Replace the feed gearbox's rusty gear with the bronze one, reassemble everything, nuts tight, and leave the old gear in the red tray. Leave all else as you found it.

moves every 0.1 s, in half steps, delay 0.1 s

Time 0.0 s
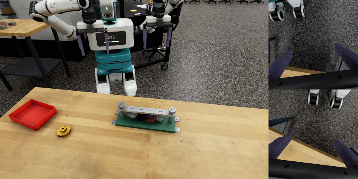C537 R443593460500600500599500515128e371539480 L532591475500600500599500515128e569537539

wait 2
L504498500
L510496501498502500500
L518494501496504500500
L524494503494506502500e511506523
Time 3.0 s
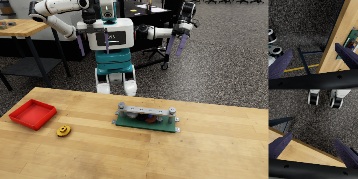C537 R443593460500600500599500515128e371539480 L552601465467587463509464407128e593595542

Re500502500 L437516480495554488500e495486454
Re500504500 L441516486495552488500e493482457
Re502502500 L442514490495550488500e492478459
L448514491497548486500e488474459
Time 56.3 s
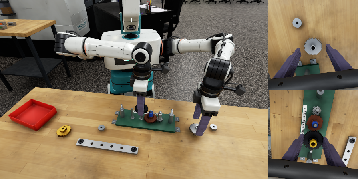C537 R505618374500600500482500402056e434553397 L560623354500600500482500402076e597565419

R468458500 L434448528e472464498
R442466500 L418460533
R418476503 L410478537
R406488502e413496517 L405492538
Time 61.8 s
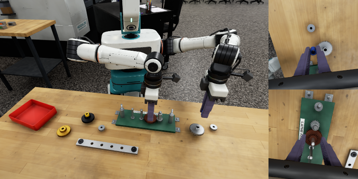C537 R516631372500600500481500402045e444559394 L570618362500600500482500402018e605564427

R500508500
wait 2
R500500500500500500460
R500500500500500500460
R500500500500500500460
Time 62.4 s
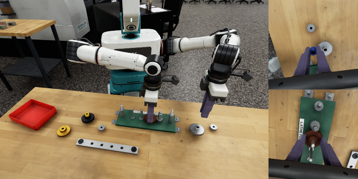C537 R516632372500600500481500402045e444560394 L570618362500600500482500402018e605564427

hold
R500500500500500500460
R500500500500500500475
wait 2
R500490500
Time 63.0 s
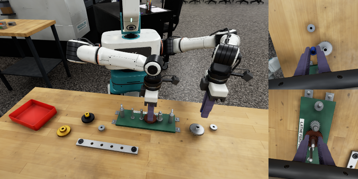C537 R516632372500600500481500402026e444560394 L570618362500600500482500402018e605564427

R500472500500498500500e504482508
R500456500
R500446500
R500444500
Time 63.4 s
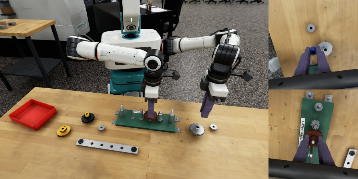C537 R516624372500600500482500402026e444556396 L570618362500600500482500402018e605564427

R500448500
R486454499
R464460500
R436470500
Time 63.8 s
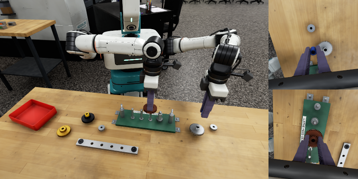C537 R512613372500600500482500402026e442552398 L570618362500600500482500402018e605564427

R412480501
R400488502
R396492502e405496514
R396494500e409498520
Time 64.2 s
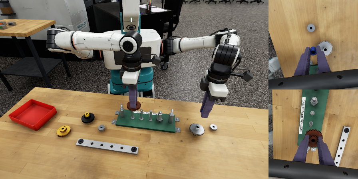C537 R491610372501600500482500402026e421550400 L570618362500600500482500402018e605564427

R398496502
R396502502
R396506500
R398508500
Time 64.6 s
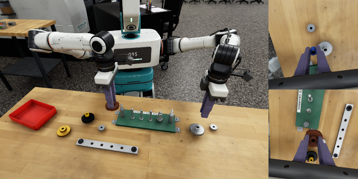C537 R471611372501600500482500402026e406552404 L570618362500600500482500402018e605564427

R398510502e424522537
R398512502e427524542
R398512502e431530542
R398510500e437532542
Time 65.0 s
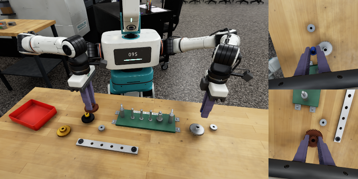C537 R448613372501600500482500402026e388558412 L570618362500600500482500402018e605564427

R398510502e443534545
R398510502e447536547
R398510500e453536545
R398510500e459534544
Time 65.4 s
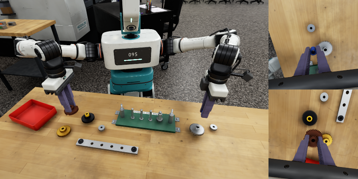C537 R425616372501600500482500402026e374566422 L570618362500600500482500402018e605564427

R398512502e463534544
R398512502
R400510500
R400510500
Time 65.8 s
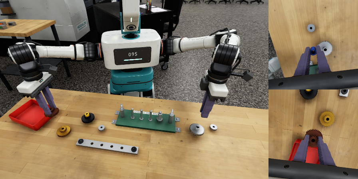C537 R399619373501600500482500402026e364576434 L570618362500600500482500402018e605564427

R402510500
R414508501
R434506500
R458504499
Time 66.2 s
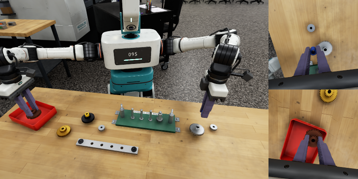C537 R382621373501600500482500402026e361581439 L570618362500600500482500402018e605564427

hold
R498498500
hold
hold
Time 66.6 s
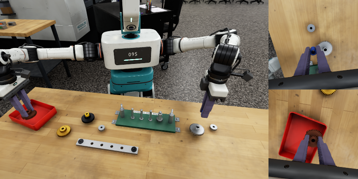C537 R378622373500600500482500402026e361582440 L570618362500600500482500402018e605564427

hold
hold
R502498498
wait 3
R501510516
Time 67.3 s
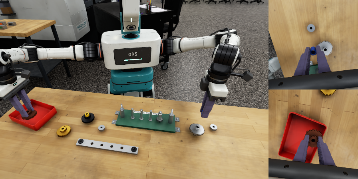C537 R379622372500600500482500402026e361582440 L570618362500600500482500402018e605564427

R502526530
R501542522
R500550508
R500544502
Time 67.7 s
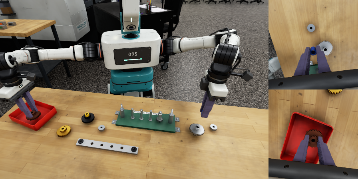C537 R379630377500600500482500402026e359586445 L570618362500600500482500402018e605564427

R500532500500500500519
R500514500
R500502500
hold
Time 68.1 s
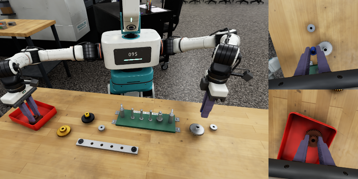C537 R379635377500600500482500402034e358588446 L570618362500600500482500402018e605564427

hold
hold
R500496500
R500478500
R504460498
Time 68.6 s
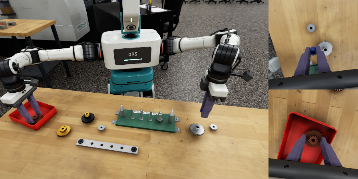C537 R379634377500600500482500402045e358588446 L570618362500600500482500402018e605564427

R523460491
R541472480
R564488470e519462457
R580500463
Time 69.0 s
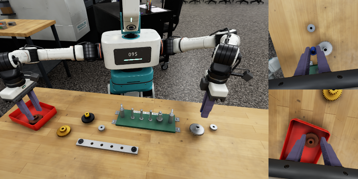C537 R388627373500600500482500402045e361581439 L570618362500600500482500402018e605564427

R587502459
R587504459
R585504461
R580504463
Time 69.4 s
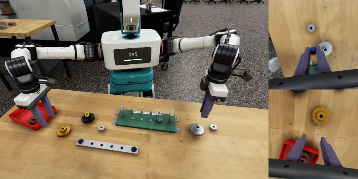C537 R407627364499600500482500402045e368574426 L570618362500600500482500402018e605564427

R564504470
R545502479
R523500489e513488487
R506500496
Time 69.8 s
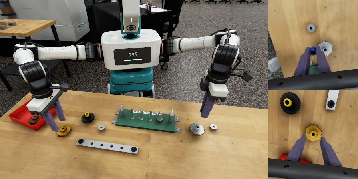C537 R417628359500600500482500402045e374571420 L570618362500600500482500402018e605564427

hold
hold
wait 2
R498500500
hold
